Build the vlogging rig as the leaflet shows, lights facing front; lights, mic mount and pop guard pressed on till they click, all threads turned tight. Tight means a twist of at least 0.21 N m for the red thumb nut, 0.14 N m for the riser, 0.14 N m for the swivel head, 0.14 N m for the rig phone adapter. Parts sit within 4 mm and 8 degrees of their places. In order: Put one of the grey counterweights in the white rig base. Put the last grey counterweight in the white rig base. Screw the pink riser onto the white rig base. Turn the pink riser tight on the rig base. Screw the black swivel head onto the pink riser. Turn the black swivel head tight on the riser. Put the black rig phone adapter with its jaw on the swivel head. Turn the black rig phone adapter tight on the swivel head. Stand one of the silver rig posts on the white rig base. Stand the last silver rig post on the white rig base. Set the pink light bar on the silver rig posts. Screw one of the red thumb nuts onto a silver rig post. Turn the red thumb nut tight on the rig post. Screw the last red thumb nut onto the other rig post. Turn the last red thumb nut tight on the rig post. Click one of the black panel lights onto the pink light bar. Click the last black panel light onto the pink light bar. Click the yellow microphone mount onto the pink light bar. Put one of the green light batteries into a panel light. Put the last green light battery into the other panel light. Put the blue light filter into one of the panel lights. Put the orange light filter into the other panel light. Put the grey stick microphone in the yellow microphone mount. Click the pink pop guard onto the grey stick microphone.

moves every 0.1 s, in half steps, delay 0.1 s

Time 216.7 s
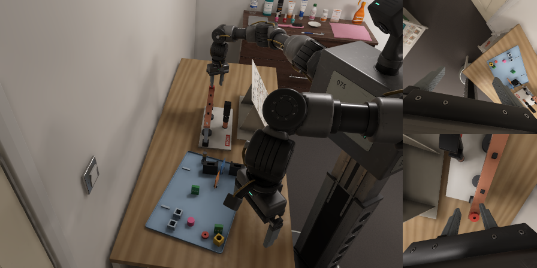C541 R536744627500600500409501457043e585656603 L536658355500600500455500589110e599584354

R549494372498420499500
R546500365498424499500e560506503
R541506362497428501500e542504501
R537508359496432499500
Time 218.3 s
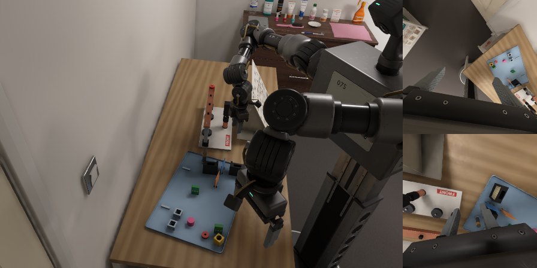C541 R555749542500600500532500405046e569655597 L536659354500600500455500589110e600584354

R500506460500482500500
R500506457500482500500e479560470
R497506453500482500500e459538464
R494508448500480500500e440520456
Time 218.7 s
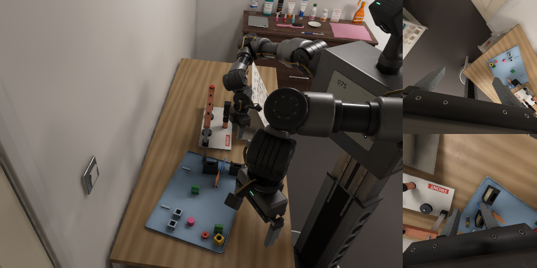C541 R555750534500600500544500410046e566668592 L536658355500600500455500589110e599583354

R494510443500478500500e431512452
R494508443500476500500e428506446
R495508442500476500500e429506441
R492512428498472499500e424512423
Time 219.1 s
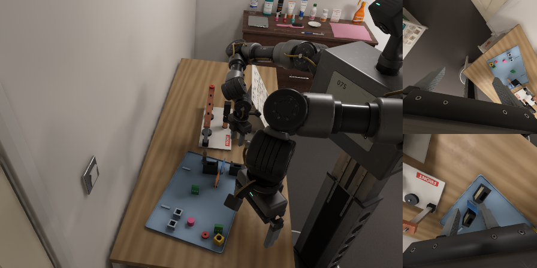C541 R554752523500600500557500418046e553671583 L536658354500600500455500589110e600584354

R488514413500464500500e413516402
R482516397500456500500e410518381
R475520381501450498500e410512364
R472524371501446498500e414500350
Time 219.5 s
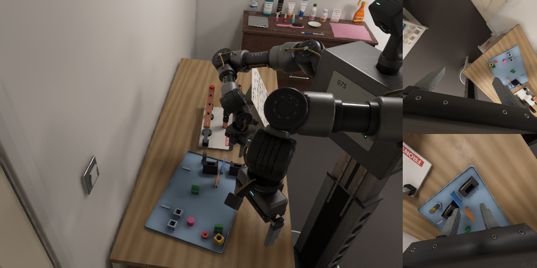C541 R551755505500600500576500435046e537674565 L536658355500600500455500589110e600584354

R466526365500442500500e420484345
R460526368500440500500e435474347
R456526370500440500500e457484362
R452526373499438502500e477498375
